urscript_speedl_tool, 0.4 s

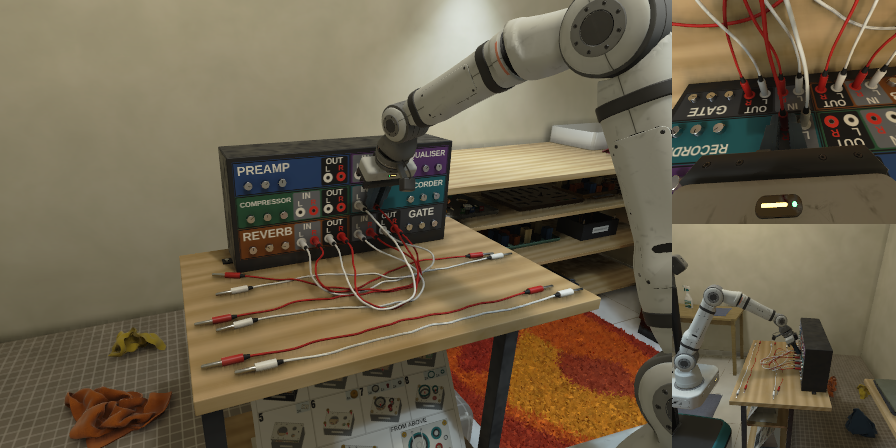R 84 292 917, -19 85 49, -93 0 -37, 12. Base. Camera 422, 0 35 94, 100 1 0

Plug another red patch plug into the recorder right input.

speedl(in_tool([0.018, 0.001, -0.013, 0.00, 0.00, 0.00]), a=5)
rq_move(193)
set_base([0.000, 0.000, 0.000])
